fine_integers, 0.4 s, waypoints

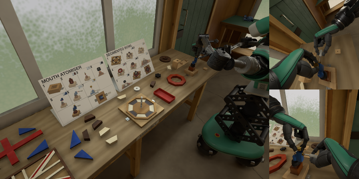R 494 65 137, 34 70 -63, 91 -6 41, 3, tips 14 33 124, 16 56 126, 7 45 63, -10 43 56, -22 42 51. L 496 129 163, 0 0 -100, -57 82 0, 10, tips 19 -35 124, 24 -61 126, 6 -58 125, -11 -43 56, -22 -42 51. Base. Camera -31 1365 789, 56 -54 -63, -69 -72 1
49433,6507,13654,-17638,-19732,-12060,269,1435,3301,12447,1598,5607,12577,658,4534,6297,-987,4306,5584,-2178,4164,5056,49589,12910,16261,-9309,29960,-45,983,1912,-3463,12419,2400,-6123,12571,589,-5769,12469,-1057,-4277,5581,-2237,-4200,5084,0,0,0

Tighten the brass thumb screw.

49483,6563,13649,-17635,-19729,-12067,27,1606,4499,12096,1779,4501,12176,656,4535,6286,-998,4329,5573,-2140,4166,5047,49612,12921,16222,-3729,31166,-16,0,1242,-5811,11419,2134,-4642,12082,599,-5051,12110,-1074,-4291,5563,-2196,-4208,5088,4,-3,0
